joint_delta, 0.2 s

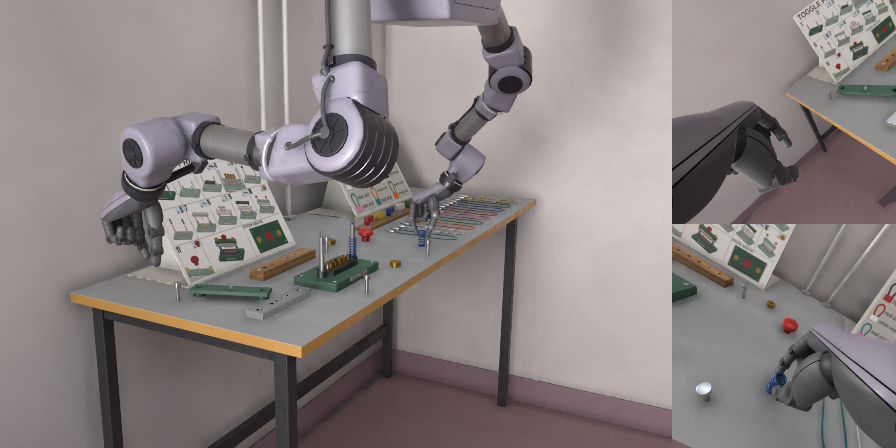R joints -18 48 57 113 -33 -65, 247 -596 43, 0 17 -98, 100 -1 0, 5, tips 14 32 124, 22 60 126, 5 44 71, -11 40 63, -27 38 57. L joints -23 22 119 31 -57 -4, 354 301 181, -4 -14 -99, -97 26 0, 15, tips 15 -25 124, 22 -67 126, 5 -44 74, -11 -40 66, -27 -38 59. Torso joints 674. Base. Camera -474 1121 496, 49 -84 -23, -87 -50 0

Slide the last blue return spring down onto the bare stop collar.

R500500500500500500495t501509497i499491497m500500498r500500498l500500498 Lt500500500i500500500m500500500r500500500l500500500
